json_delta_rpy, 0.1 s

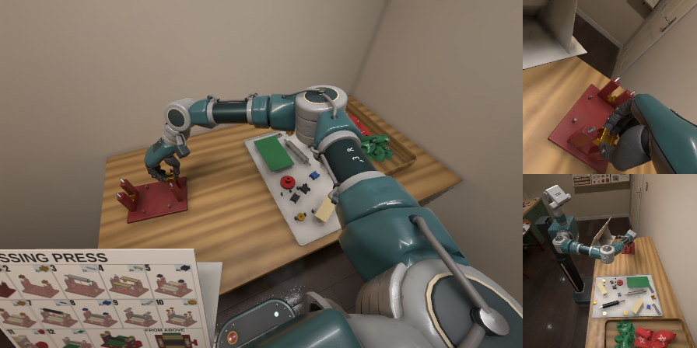R 571 92 911, 0 1 -100, 10 100 1, 15, tips 15 32 124, 21 62 125, 4 62 125, -11 67 122, -27 77 111. Base. Head -23 52. Camera 124 -31 1389, 57 -24 -79, -39 -92 0

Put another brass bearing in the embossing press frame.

{"arm": {"position": {"x": 0.3, "y": 1.0, "z": -8.7}, "grip": 0.01}}
